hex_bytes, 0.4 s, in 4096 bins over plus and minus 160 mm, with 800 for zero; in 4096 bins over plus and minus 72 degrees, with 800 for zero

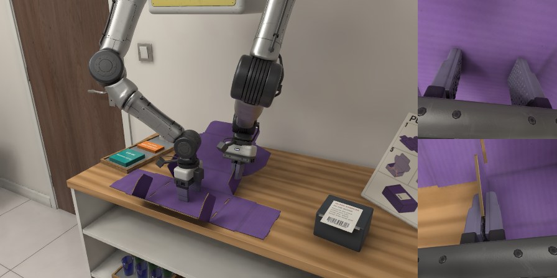R 86 514 925, -15 95 -29, -86 2 51, 2. L -68 566 906, 0 100 0, 50 0 87, 60. Base. Camera 581, 0 38 92, 100 1 0

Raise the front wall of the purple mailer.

99B7F28C17F263E7F3FFF7FB8057FF8008008005CA800800800
